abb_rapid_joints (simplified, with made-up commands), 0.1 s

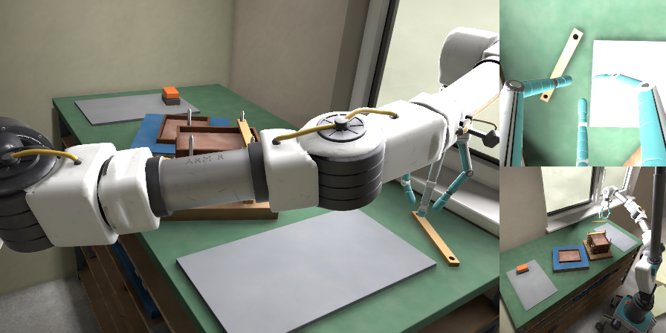R joints 127 48 -89 41 -93 107 36, 738 -476 889, -1 0 -100, -74 67 0, 39, tips 0 -26 199, 22 13 200, -22 13 200. Torso joints 119. Base. Camera -26 -707 1290, 66 60 -44, 70 -71 8
MoveAbsJ [126.6,47.6,-89.4,41.5,-92.9,107.1,35.6], v10, fine, tool0;
g_MoveTo 38.9;
Set_thumb [0.0,-25.9,199.4];
Set_index [22.5,12.9,199.6];
Set_middle [-22.3,12.8,199.6];
Set_torso [118.5];
Set_base [0.0,0.0,0.0];

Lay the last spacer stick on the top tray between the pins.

MoveAbsJ [128.6,50.0,-86.8,45.7,-94.1,108.7,37.5], v200, fine, tool0;
g_MoveTo 39.1;
Set_thumb [0.0,-26.0,199.4];
Set_index [22.7,12.9,199.6];
Set_middle [-22.5,12.8,199.5];
Set_torso [97.4];
Set_base [0.0,0.1,0.0];
